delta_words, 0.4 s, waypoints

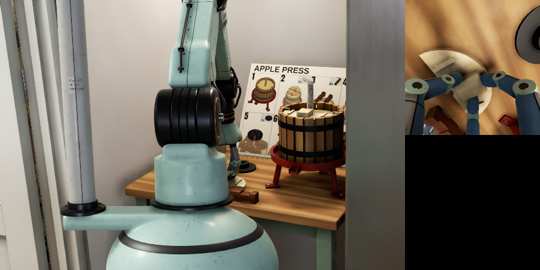R 30 669 1793, 0 100 0, 100 0 3, 32, tips 0 -25 146, 19 11 145, -21 13 145. Base. Camera 1423, -2 30 95, 100 6 0

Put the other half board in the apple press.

R up 2 cw 1 close 14t500505498i497498499m505495498 B499500500
